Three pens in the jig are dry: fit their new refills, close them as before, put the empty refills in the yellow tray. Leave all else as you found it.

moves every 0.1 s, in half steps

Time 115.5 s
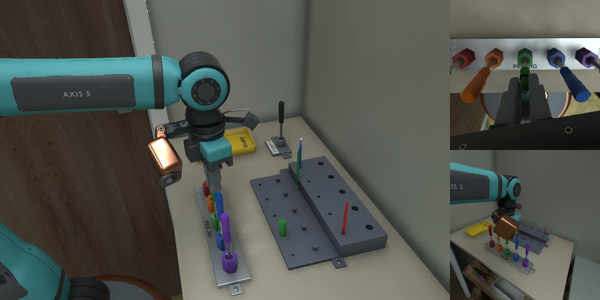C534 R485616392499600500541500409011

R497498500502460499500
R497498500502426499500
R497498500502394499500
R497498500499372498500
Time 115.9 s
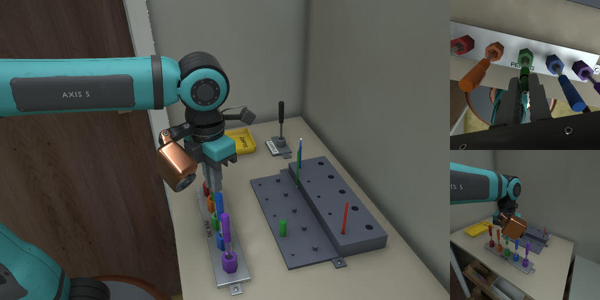C534 R485616392500600500567501425011

R497498500499360498500
R497498500499356498500
R497498500500354500500
R497498500500354500500
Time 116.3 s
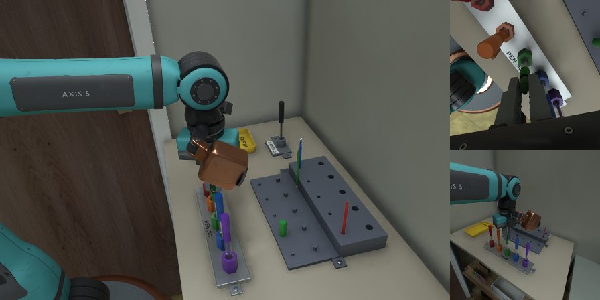C534 R485616392500600500600500492011

R497498500500354500500
R497498500500354500500
R497498500500354500500
R497498500500354500500
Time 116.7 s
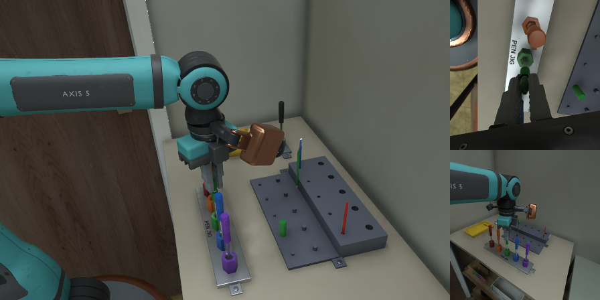C534 R485616392500600499576501564011

R497498500500354500500
R497498500501354502500
R497498500501354502500
R497498500501354502500
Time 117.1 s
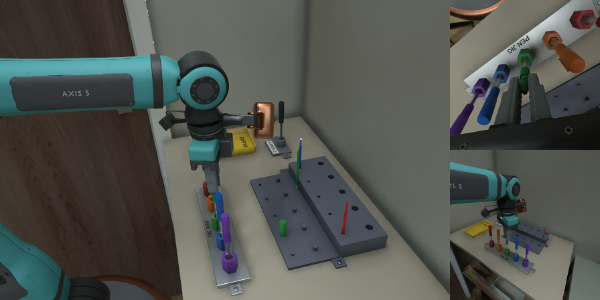C534 R485616392500600499509501600011

R497498500501354502500
R497498500500354500500
R497498500500354500500
R497498500500354500500
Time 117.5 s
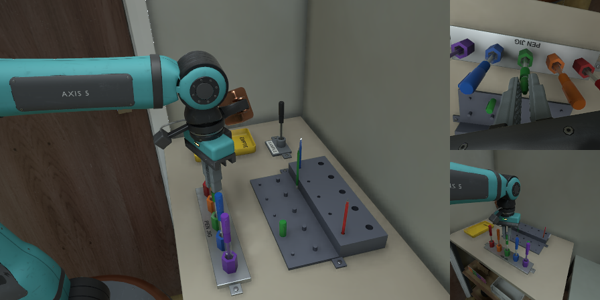C534 R485616392500600499436501577011

R499498498501354502500
R499498498501354502500
R499498498501354502500
R497498500500354500500
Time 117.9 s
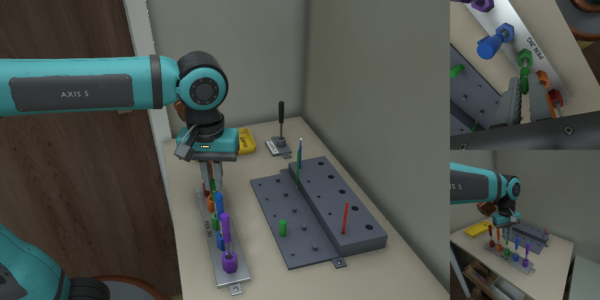C534 R485616392500600500400500509011

R497496500500354500500
R497496500500368500500
R498498501500392500500
R498496501498424501500
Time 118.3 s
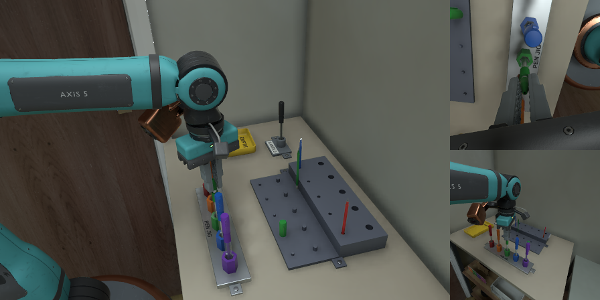C534 R485616392500600501420501440011

R500494500
R499492498
R499492498500494500500
hold
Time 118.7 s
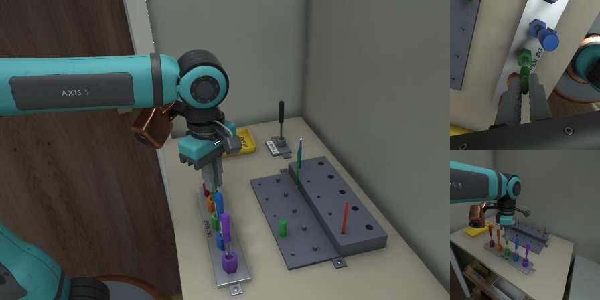C534 R485615392500600500432500427011

hold
hold
hold
R497486500
R498470501
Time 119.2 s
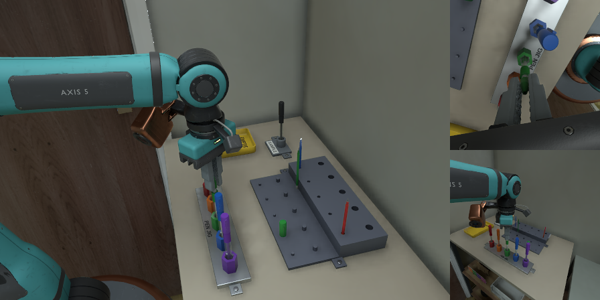C534 R485614392500600500432500426011

R501446502500502500500
R508430501500504500500
R533434506500512500500
R563450512500520500500
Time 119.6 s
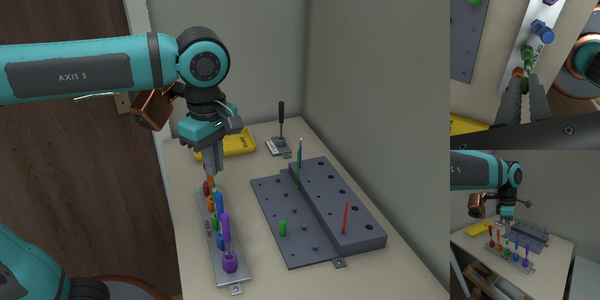C534 R488605393500600500430500428011

R596474520500530500500
R619494526500536500500
R623526528500538500500
R613558525500536500500
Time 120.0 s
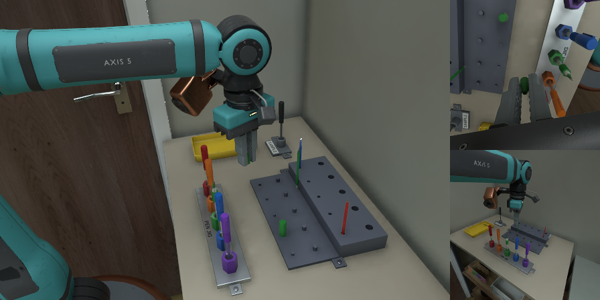C534 R505605397499600500418499442011

R589592518500530500500
R564614514500522497500
R540630508
R521638505500506497500
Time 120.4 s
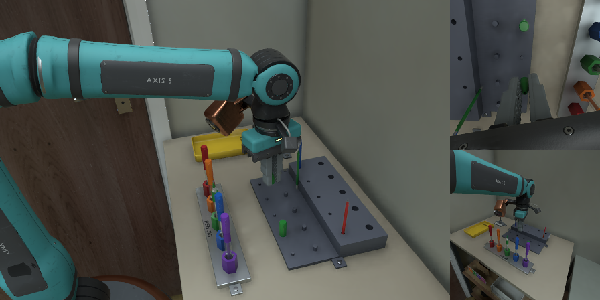C534 R516622399500600500412500453011

R508630501
R503616500500502500500
R500586500
R497560500
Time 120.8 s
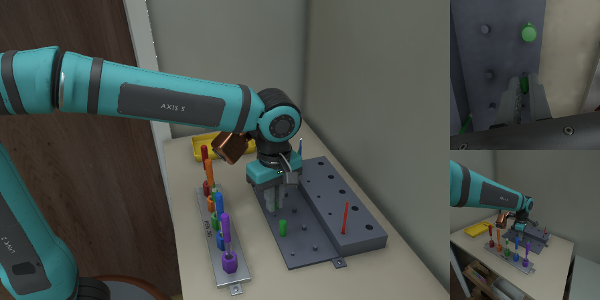C534 R517640399500600500411500454011

R497538500
R497526500502500499511
hold
R500506500
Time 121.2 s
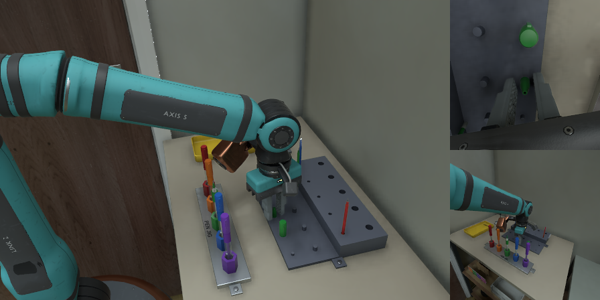C534 R517644399500600500411500454022

hold
hold
R497498500
R497498500
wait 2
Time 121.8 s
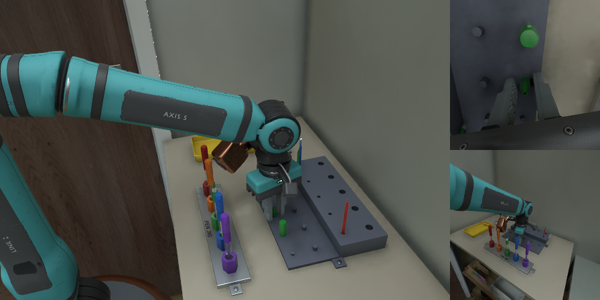C534 R517645399500600501411500454022

R499484498
R497464500
R497428500
R496396501501502502496
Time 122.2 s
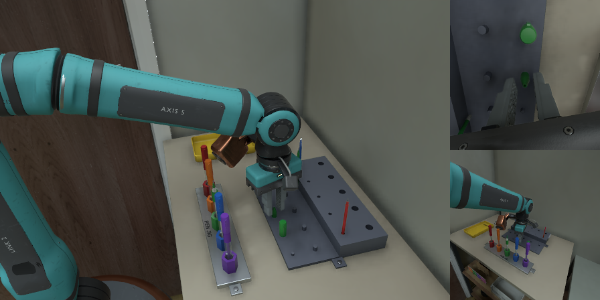C534 R517639399500600501411500454022

R490376500509510506500
R483370497517518507500
R477376495525526511500
R470388492531532512500
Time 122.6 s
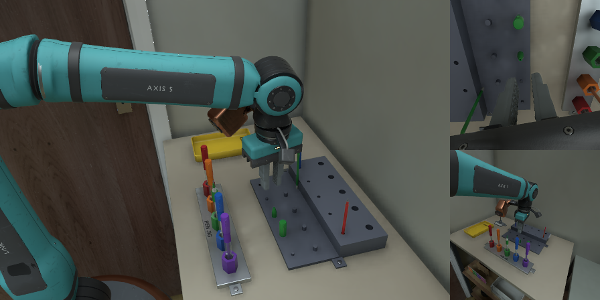C534 R514620399497599509407500462018

R468406493536536513500
R467424492538538512500
R467442494539538509500
R467460494539536507500
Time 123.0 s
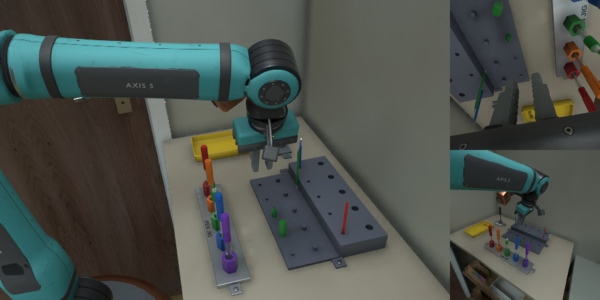C534 R510608398494595530402500481018

R467474494538536505500
R465484493540536504500
R467490494540538501500
R467494494539538499500
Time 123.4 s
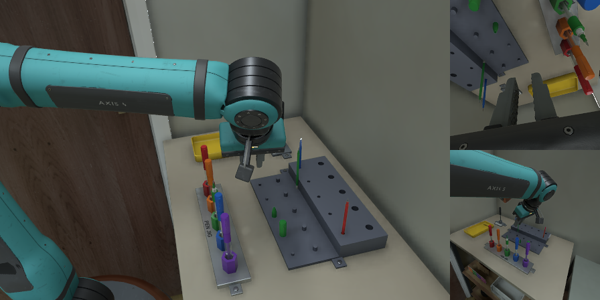C534 R505606397499588548400500498018

R467494494539538497500
R467494494538536495500
R467494492540536494500
R465494493539536492500
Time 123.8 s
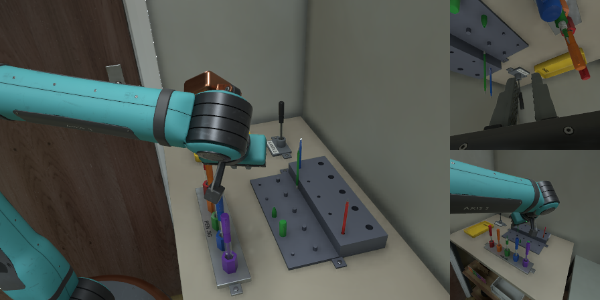C534 R500605396512576564402500518018

R467494492537538491500
R467494494536538489500
R467494494537538486500
R467494494536536484500
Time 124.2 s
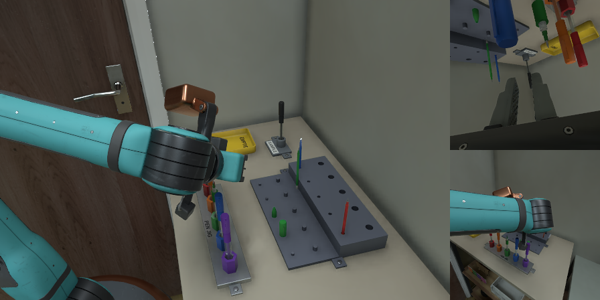C534 R495604395532558575408500540018

R467496494533538481500
R465496493533538481500
R465496493532538480500
R467496492531536478500
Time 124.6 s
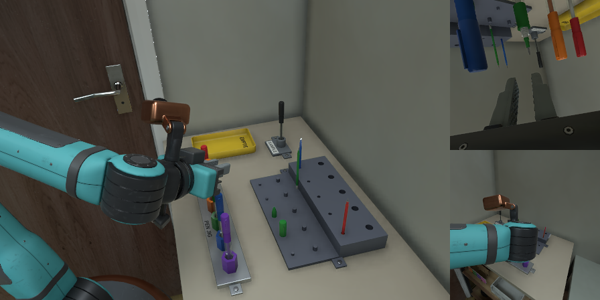C534 R490604394552540575418500557018

R471506494528534477500
R475518493522530479500
R482534496517522486500
R490544497
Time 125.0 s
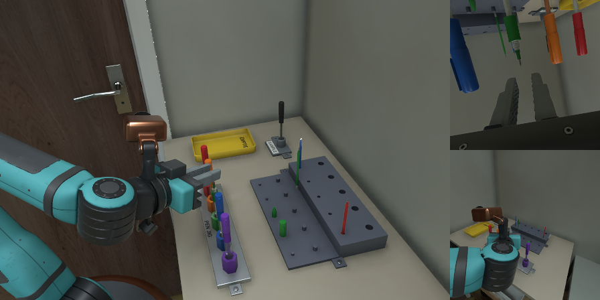C534 R486607393567525570428500569018

R496548498
R499544498
R499530498
hold
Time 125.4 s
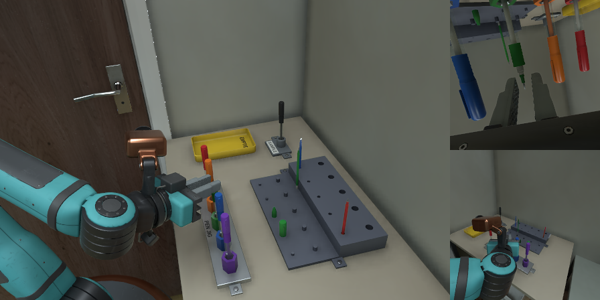C534 R486613393568524569429500570018

hold
R502500499500500500488
hold
hold
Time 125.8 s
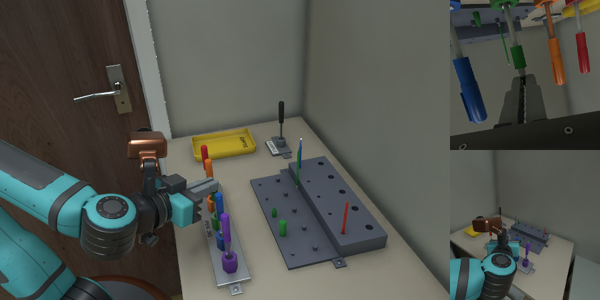C534 R486613393568524569429500570005

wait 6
R500500497
hold
hold
hold
R499486498
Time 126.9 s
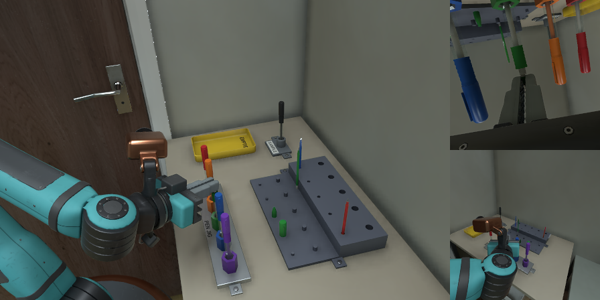C534 R486613393568524569429500570004

R499470498
R500438500
R500410500
R500380500
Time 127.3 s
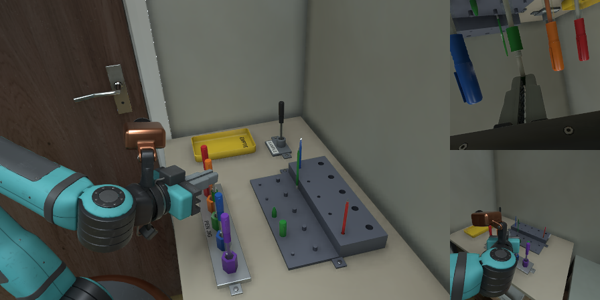C534 R486607393568524569429500570004

R499360498
R500348500500498500500
R498350504497494502500
R499374516492484506500
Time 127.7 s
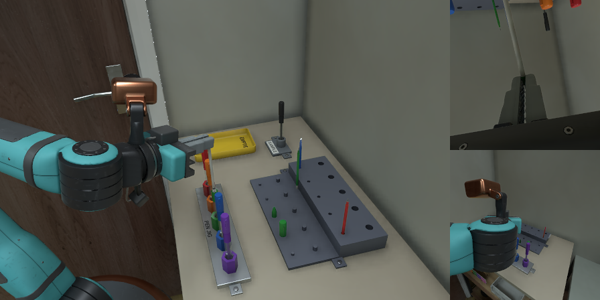C534 R486585393567525570428500569004

R497408527485474510500
R497450537480464514500
R495484541477460516500
R494506543476458517500
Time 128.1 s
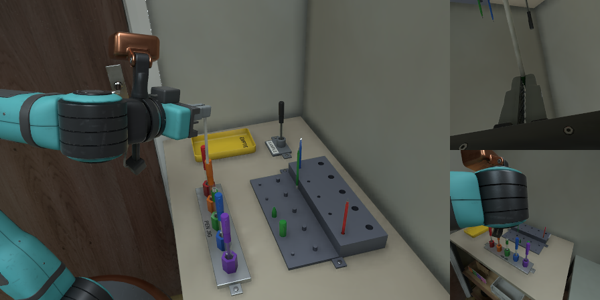C534 R485574398554536576418501557004

R493516545474456516500
R494520546473454514500
R494522546472454513500
R494522546471456511500
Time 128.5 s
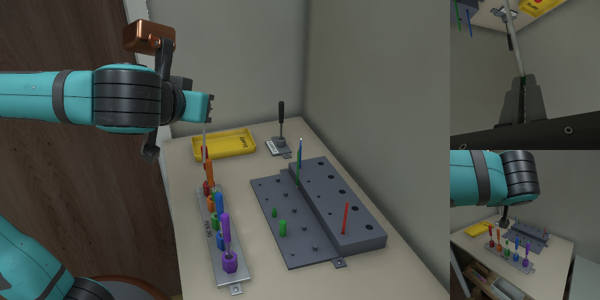C534 R485577405532551580407500537004

R494522546470456509500
R493522545469456508500
R493522545469456505500
R493522545468456503500
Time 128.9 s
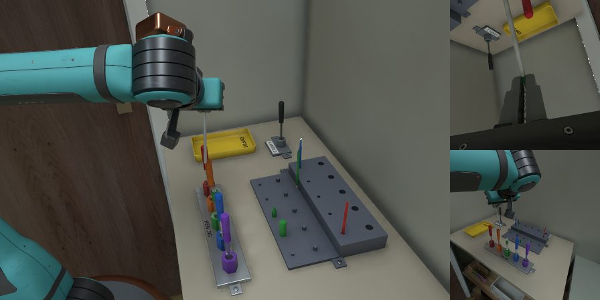C534 R484580412513563576401500517004

R492520547470456502500
R492520547468456500500
R492520547469456498500
R492520547469456495500
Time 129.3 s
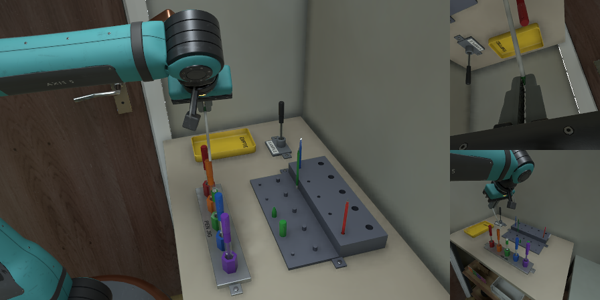C534 R483584419496576565400500494004

R491520546471456494500
R491520546471456494500
R491520546471456491500
R491520546470456489500
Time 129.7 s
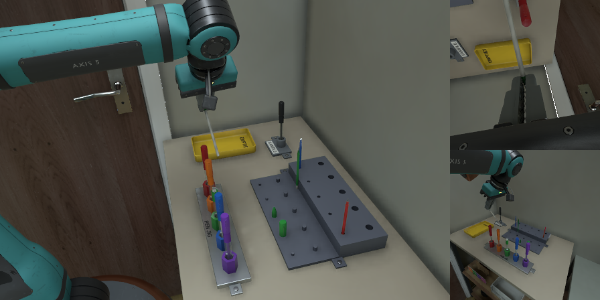C534 R482588427484587547405500468004

R492520547471456486500
R492520547472456485500
R494520546474456484500
R493520545476456483500
